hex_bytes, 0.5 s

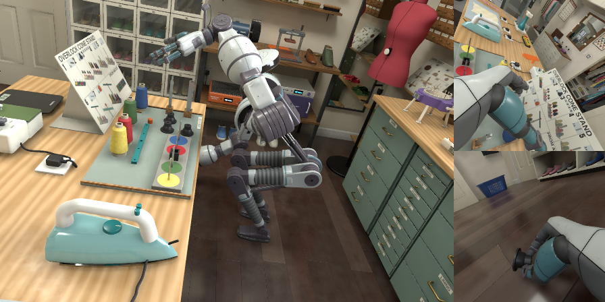R -296 1486 1999, -62 64 -46, -58 1 81, 9, tips 21 37 153, 23 78 155, 9 54 82. L -192 359 1283, -87 43 25, 17 -22 96, 119, tips 21 14 152, 30 -130 154, 6 -130 154. Base. Camera 1523, 9 51 85, 98 -18 0

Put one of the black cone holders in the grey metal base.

8298A768F7B459A634FFF80080080080080080080181A7EF800800800800800800000800800800800800800800800800800800800
